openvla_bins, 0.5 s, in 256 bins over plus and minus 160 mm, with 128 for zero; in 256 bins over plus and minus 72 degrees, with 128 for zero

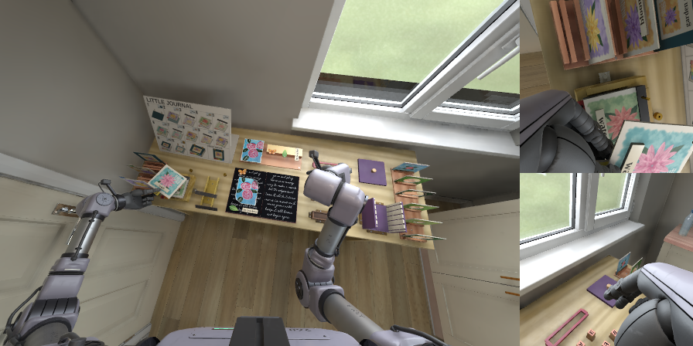R 234 -10 618, -8 -6 100, 98 -16 7, 96, tips 15 -12 123, 26 105 124, 5 106 125, -16 106 122, -40 102 103. L -462 79 786, 86 -25 45, 40 -22 -89, 0, tips 15 -39 123, 21 -52 125, 5 -51 125, -12 -42 56, -28 -39 51. Base. Camera 1722, 0 -37 -93

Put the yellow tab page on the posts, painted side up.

128 128 128 128 128 128 255 128 128 128 128 128 128 128 128 128 128 128 128 128 128 128 132 137 155 122 147 83 1 128 128 128 128 128 128 128 128 128 128 128 128 128 128 128 128 128 128
